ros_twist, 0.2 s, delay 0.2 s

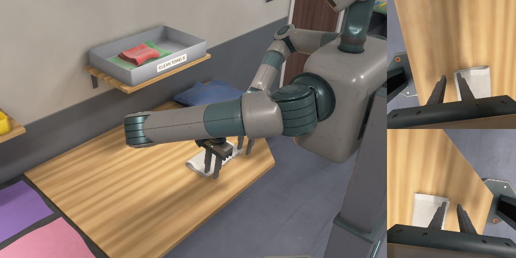R 432 -99 32, 10 0 -99, -99 0 -10, 34. L 434 111 32, 10 0 -99, 99 0 10, 34. Base. Camera -295 1004 1015, 56 -61 -56, -73 -68 0

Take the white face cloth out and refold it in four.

right_twist: {linear: {x: -0.003, y: 0.003, z: 0.009}, angular: {x: 0.00, y: 0.00, z: 0.00}}
right_gripper: {position: 0.034}
left_twist: {linear: {x: -0.003, y: 0.002, z: 0.007}, angular: {x: 0.00, y: 0.03, z: 0.00}}
left_gripper: {position: 0.037}
cmd_vel: {linear: {x: 0.000, y: 0.000}, angular: {z: 0.00}}
